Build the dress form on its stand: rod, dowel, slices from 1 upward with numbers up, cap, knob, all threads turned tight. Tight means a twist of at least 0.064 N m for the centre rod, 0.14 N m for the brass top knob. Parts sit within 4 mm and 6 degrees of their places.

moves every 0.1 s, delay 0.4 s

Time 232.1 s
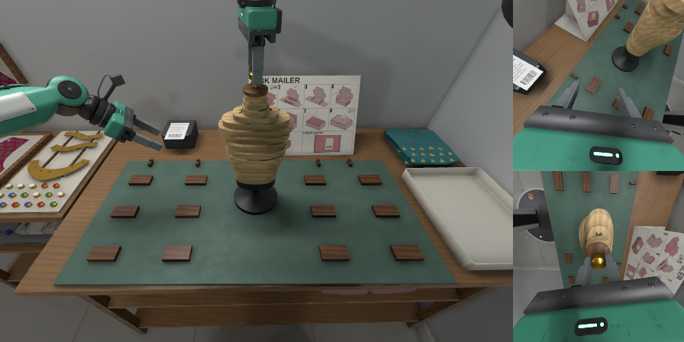C544 R501550372500600500489500599027e575500315 L431596384566571524537497407072e354548287 E500544

R501500499499553501500
R501500499499554501500
R501500499499553501500
R501500498500553501500e493496497
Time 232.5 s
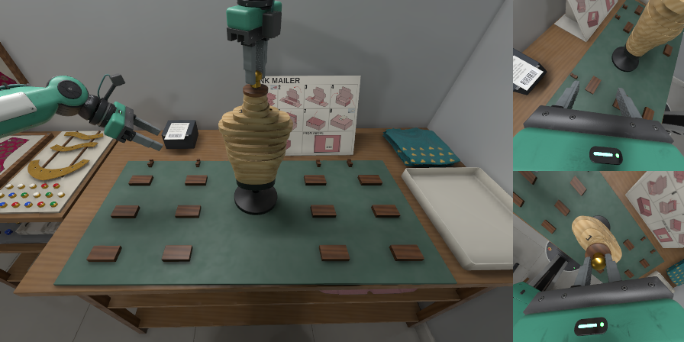C544 R501550373500600500565499576027e572494311 L432596384566571524537497407072e354548288 E500544

R501500498500553501500e499501501
R502500499500553501500e500503503
R501500499500553501500e500503503
R501500498500554501500e500503503
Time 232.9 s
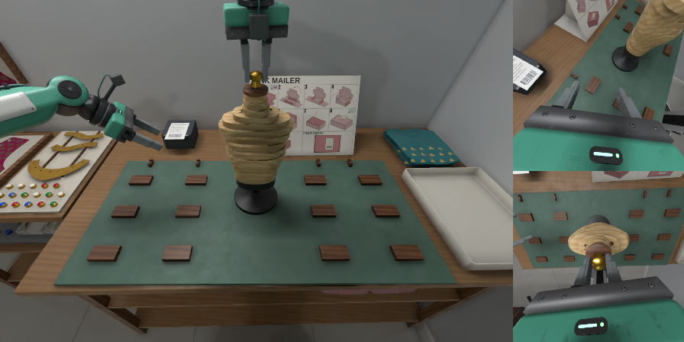C544 R501550373501600500600499504027e567489306 L432596384566571524537497407072e354548288 E500544

R501500498500553501500e499501501
R501501498500554501500e500502502
R501501498500553501500
R501501498500551501500
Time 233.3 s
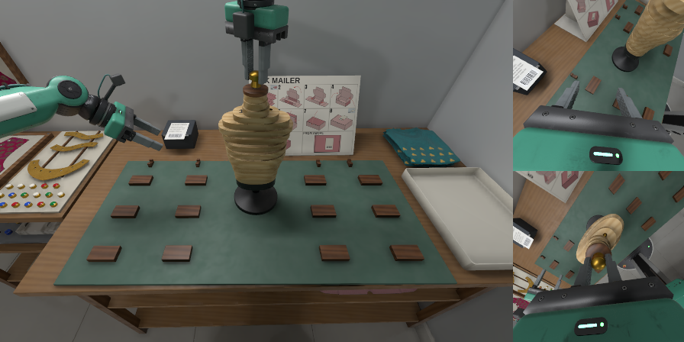C544 R501550372501600500572499430027e567488306 L432596384566571524537497407072e354548287 E500544

R501501498500541500500
R501501498500530500515
R501501498500516500500
hold
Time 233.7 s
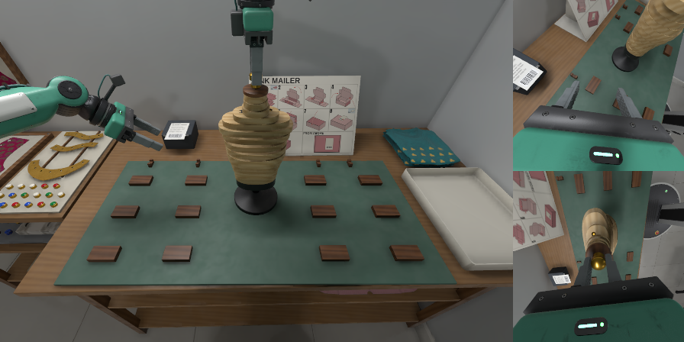C544 R501550372500600499498499400027e566487305 L432596384566571524537497407072e354548287 E500544

hold
hold
hold
R501499499500489500500
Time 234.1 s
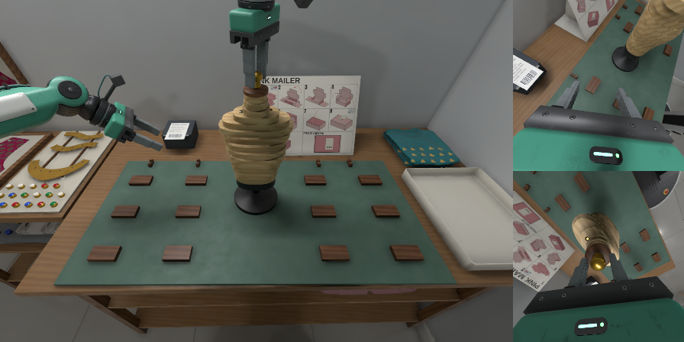C544 R501551372500600500453500412042e563484302 L432596384566571524537497407072e354548287 E500544

R501499499500476500500
R501499499500463500500
R502499499501454500500
R502499499501449500500
R501500498500449500500
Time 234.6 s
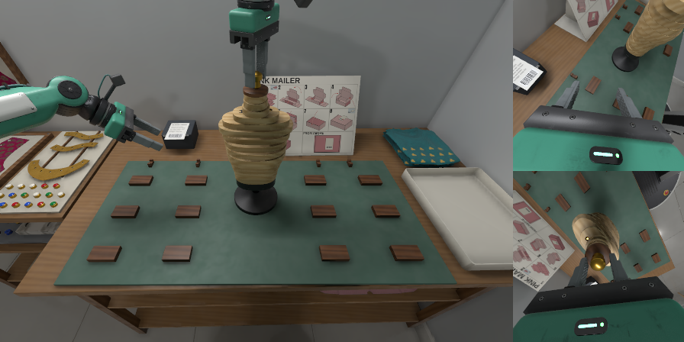C544 R501551372500600500458500409042e564485302 L432596384566571524537497407072e354548287 E500544

R501499498500449500500
R501499499500449500500
R501499499500448500500e505514511
R501500499501448500500
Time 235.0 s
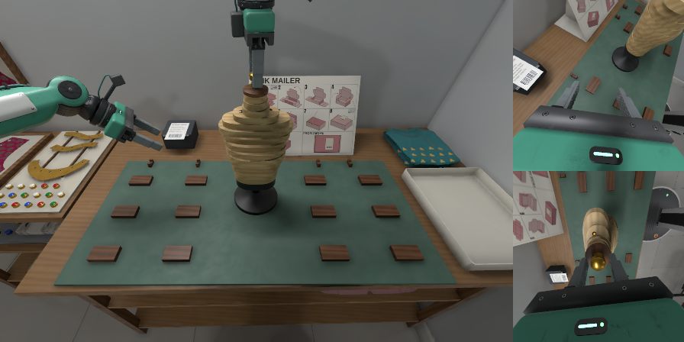C544 R501551372500600500523500403042e569489307 L432596384566571524537497407072e354548287 E500544

R501499498501448500500
R502499498500448500500
R502499499500448500500
R501500499501449500500e501512508
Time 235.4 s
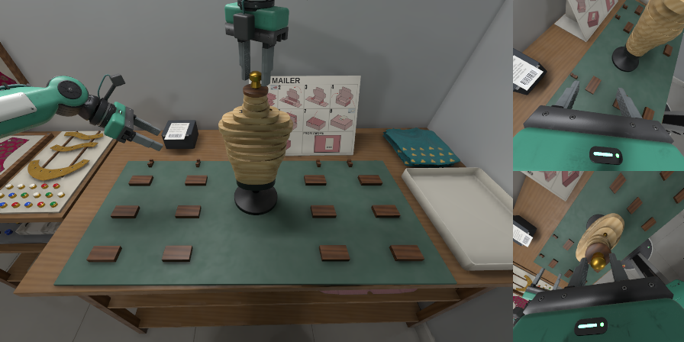C544 R501551372500600499585499448042e573495312 L432596384566571524537497407072e354548287 E500544

R501500499501448500500
R501498499500449500500
R501499499500448500500
R501500499501449500500
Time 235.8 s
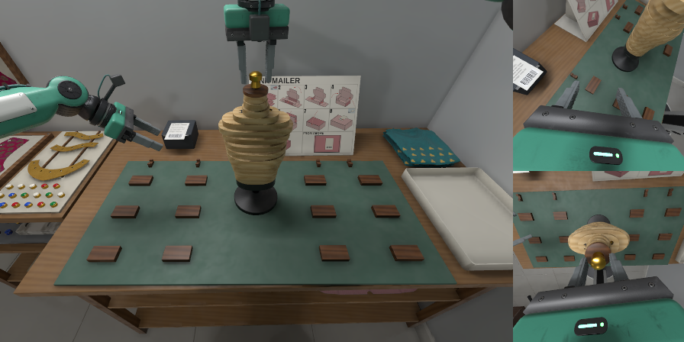C544 R501551372500600500597500524042e576501316 L432596384566571524537497407072e354548287 E500544

R502500498501448500500e500510506
R501499498500449500500
R501499498500449499500
R501499499501448499500
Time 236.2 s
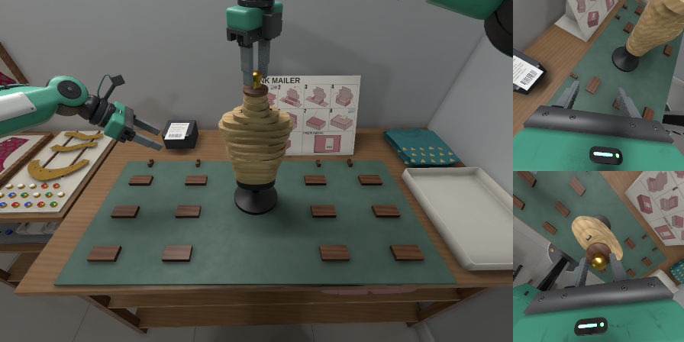C544 R501551372500600500551500586042e577506319 L432596384566571524537497407072e354548287 E500544

R501499499500448500500
R501499499500449500500e498510505
R501500499501448500500
R501499498501448500500
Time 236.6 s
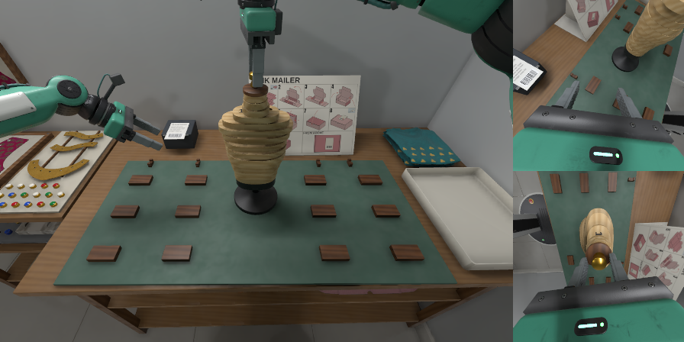C544 R501551372500600500475500597042e578511321 L432596384566571524537497407072e354548287 E500544

R501499498500448500500
R501499499500448499500
R501499499501448499500e497507504
R501500498500450500500
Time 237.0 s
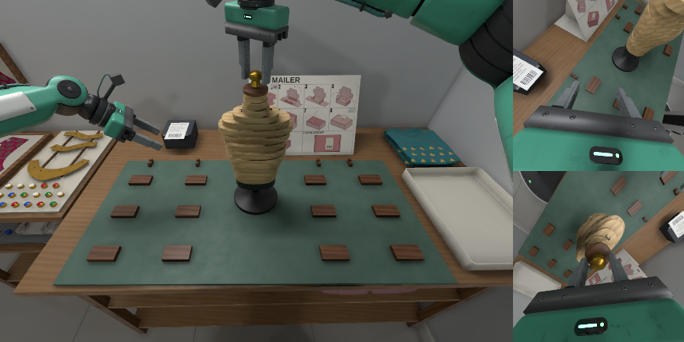C544 R501551372500600500413500550042e579515323 L432596384566571524537497407072e354548287 E500544

R502499498500460500500
R502499499500471500500
R501499499500484500500
hold
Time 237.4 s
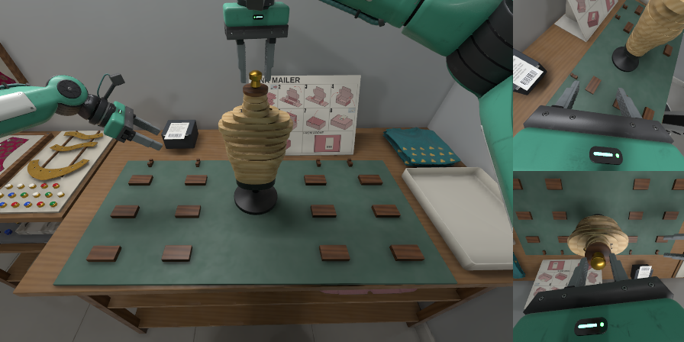C544 R501551372500600500404500473042e578519325 L432596384566571524537497407072e354548287 E500544

hold
R501499498501500500460
R501499498501500500460
R502499499500500500462
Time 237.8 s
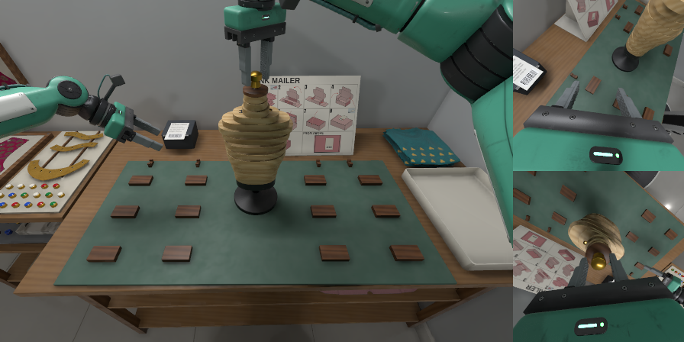C544 R501551372500600499426499433042e578522326 L432596384566571524537497407072e354548287 E500544

hold
hold
hold
hold
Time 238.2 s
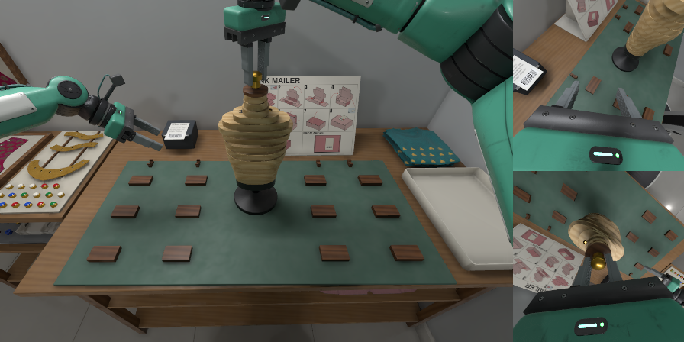C544 R501551372500600500426500433027e578521326 L432596384566571524537497407072e354548287 E500544

hold
R501499498500511500500
R501499498500524500500
R501499499500536500500e498494497
R501499499499546501500
R501500498499551501500
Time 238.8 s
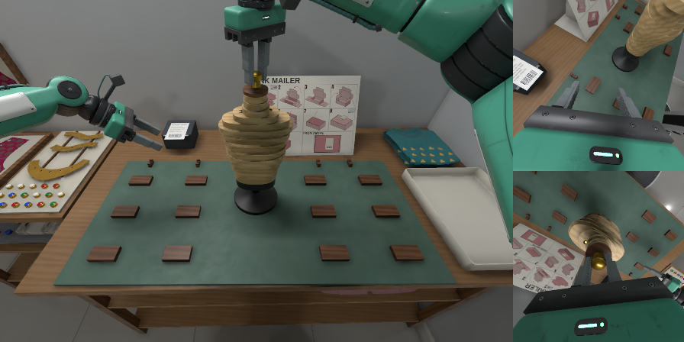C544 R501551372500600500426500433027e578521326 L432596384566571524537497407072e354548287 E500544

R501500498500552501500
R501500499500551501500e499491496
R501500499499551501500
R501500498500551501500
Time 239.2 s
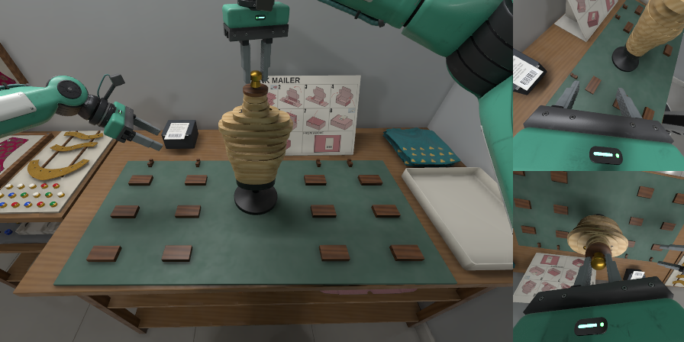C544 R501551372500600500402500478027e578519325 L432596384566571524537497407072e354548287 E500544

R501500499500551501500
R501500499500551501500
R501500498500551501500e497490496
R501500498500552501500
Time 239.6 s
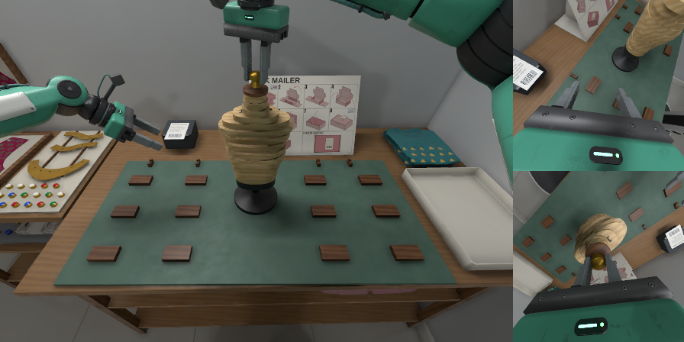C544 R501551372500600500416500554027e578515323 L432596384566571524537497407072e354548287 E500544

R501500498500552500500
R501500498500551500500
R501500498500551501500
R501500498499551501500e494490495
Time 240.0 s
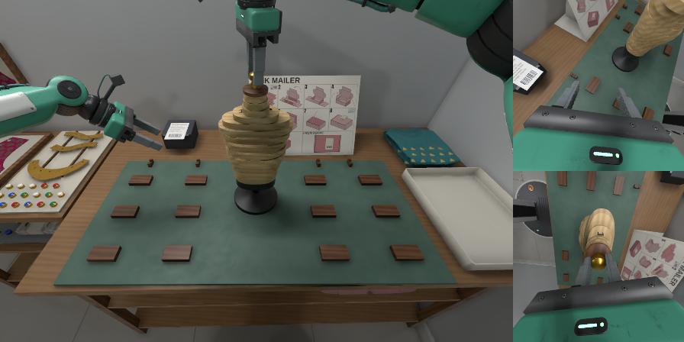C544 R501551372500600500469500595027e578511321 L432596384566571524537497407072e354548287 E500544

R501500498499551500500
R501500498499551500500
R501500498499552501500
R501500498500551501500
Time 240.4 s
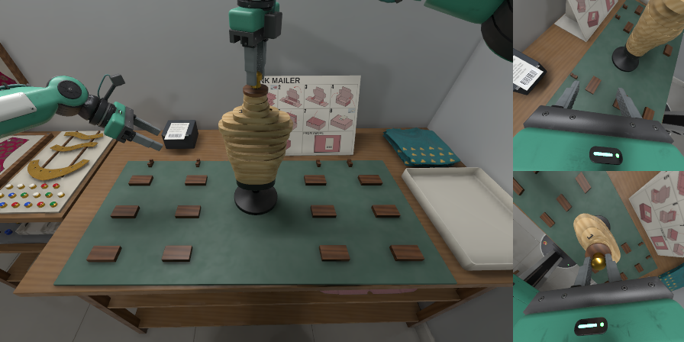C544 R501551372500600500554500584027e578506319 L432596384566571524537497407072e354548287 E500544

R500500498500551501500e492489493
R500500498499551501500
R500500498500551501500
R500500498500551501500
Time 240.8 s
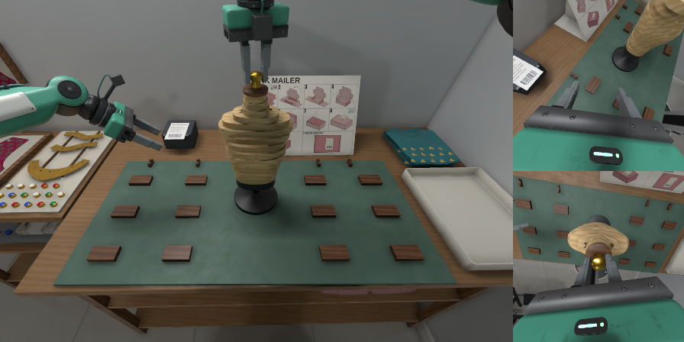C544 R501551372501600500598499520027e576501315 L432596384566571524537497407072e354548287 E500544

R500500498500551501500e489489492
R500500498500551501500
R500500498500551501500
R500500498500551501500
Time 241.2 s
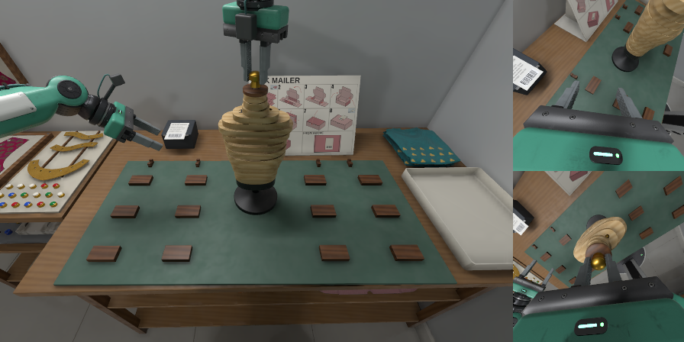C544 R501551372501600500584499446027e573495312 L431596384566571524537497407072e354548287 E500544

R500501498500550501500
R500501498500540501500e487492493
R500501498500528500515
R500500498500516500500
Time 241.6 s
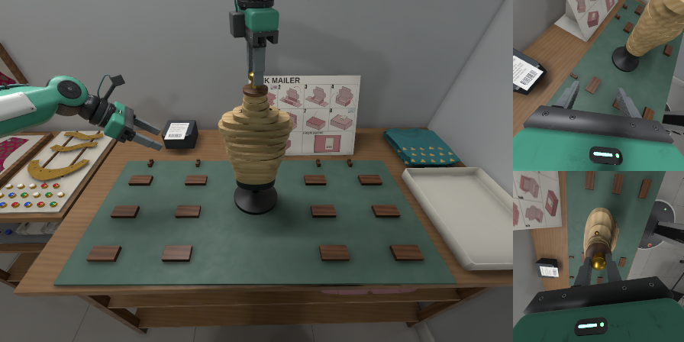C544 R501551372500600500521500402027e569490307 L431596384566571524537497407072e354548287 E500544

hold
R502499499
hold
hold
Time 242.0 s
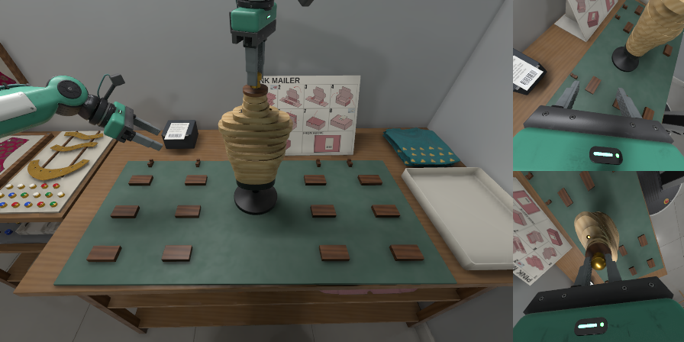C544 R501551372500600500461500408033e564486303 L431596384566571524537497407072e354548287 E500544

hold
R501499499500489500500
R501499499500476500500
R501499499500464500500
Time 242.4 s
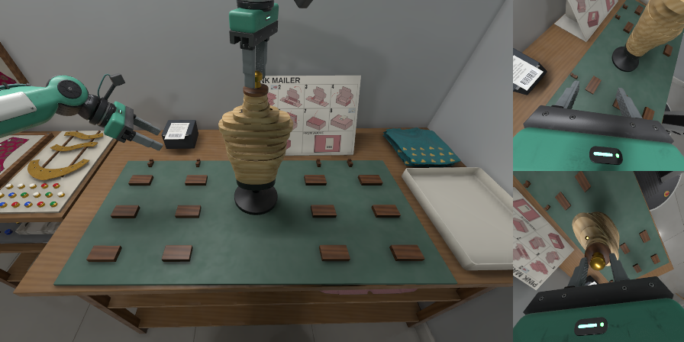C544 R501551372500600500456500410042e564485303 L432596384566571524537497407072e354548287 E500544

R502499499500454500500
R502500498500449500500
R501499498501448500500
R501499498501448500500e506513511
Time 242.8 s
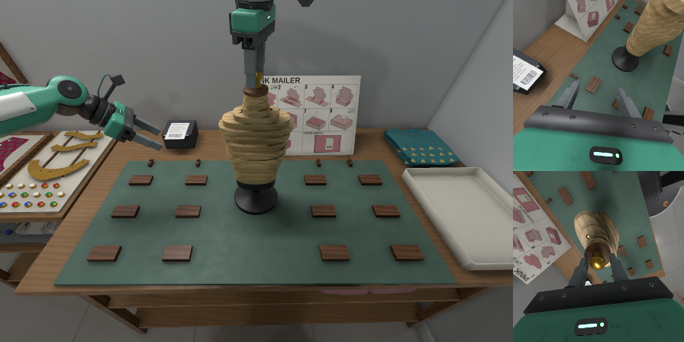C544 R501551372500600500467500405042e566487304 L432596384566571524537497407072e354548287 E500544

R501499499500449500500
R501499499500449500500
R502500499501449500500
R502500499501448500500
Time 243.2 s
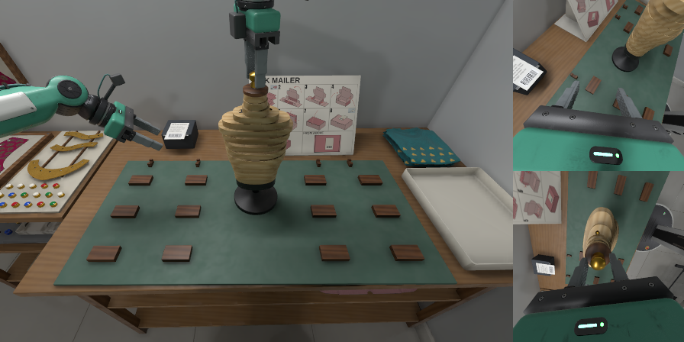C544 R501551372500600500545500411042e571492309 L432596384566571524537497407072e354548287 E500544

R502499498500449500500e502512509
R501499498500449500500
R500498498501448500500
R501500499501448500500
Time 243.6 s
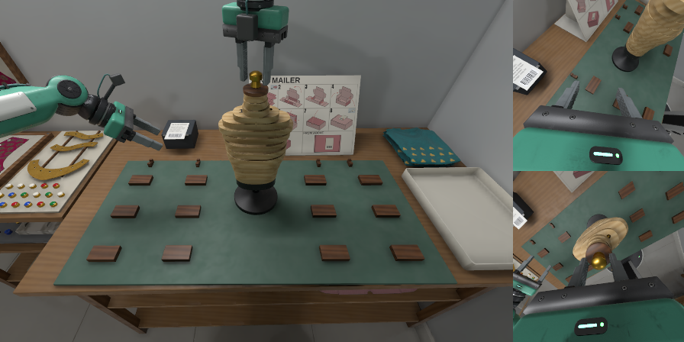C544 R501551372500600500592500460042e574498313 L432596384566571524537497407072e354548287 E500544

R502499499500449500500
R502499499500449500500e500511507
R501499499501449500500
R501499498501449500500
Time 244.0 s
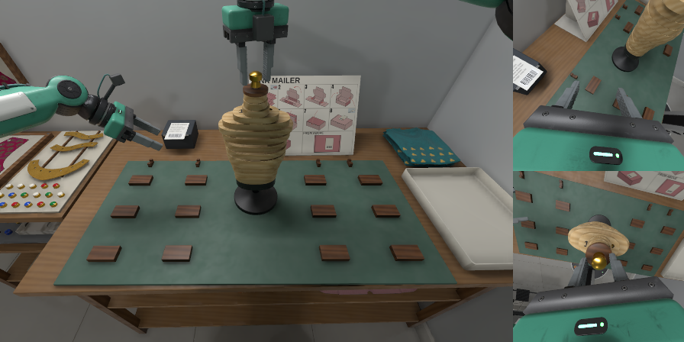C544 R501551372500600500589500547042e576503317 L432596384566571524537497407072e354548287 E500544

R501500498500448500500
R501500499500448499500
R501499499501449500500e498510506
R501499499501449500500
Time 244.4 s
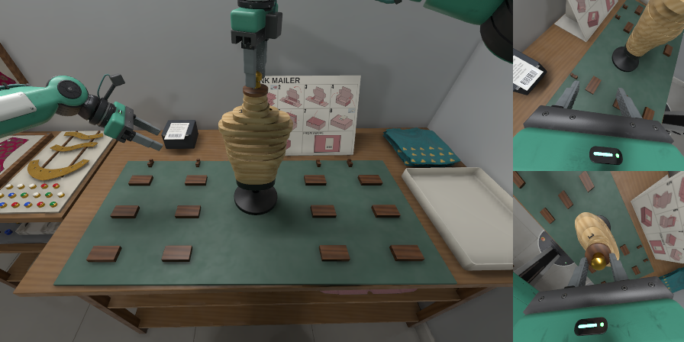C544 R501551372500600500530500595042e578508319 L432596384566571524537497407072e354548287 E500544

R502499498500449500500
R502499499500448500500
R501499499501448500500e498508504
R501500499501449499500
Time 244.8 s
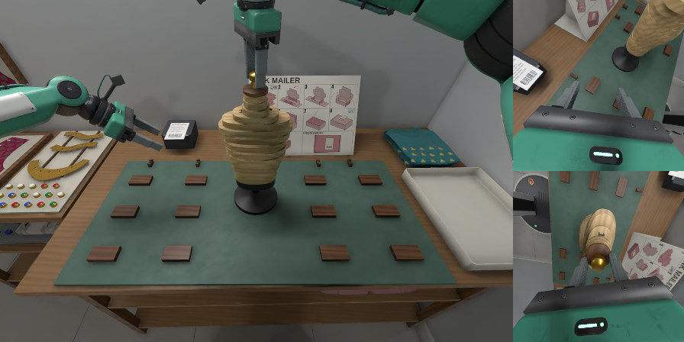C544 R501551372500600500453500588042e578513322 L432596384566571524537497407072e354548287 E500544

R501499498500449499500
R501499498500449500500
R501500499500450500500
R502499499501460500500
